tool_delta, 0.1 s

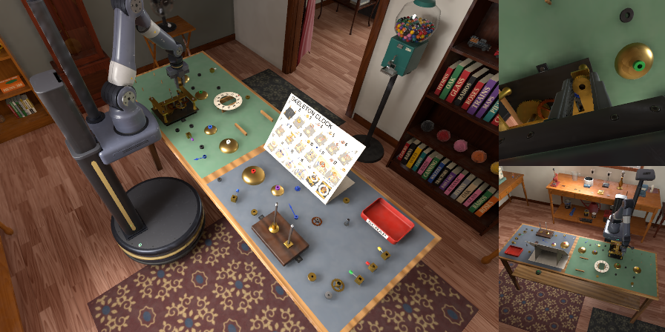R -389 993 1425, -5 100 6, 81 0 59, 25. Base. Camera 1099, 0 77 64, 100 1 0

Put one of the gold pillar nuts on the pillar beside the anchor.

R500500501500500500515
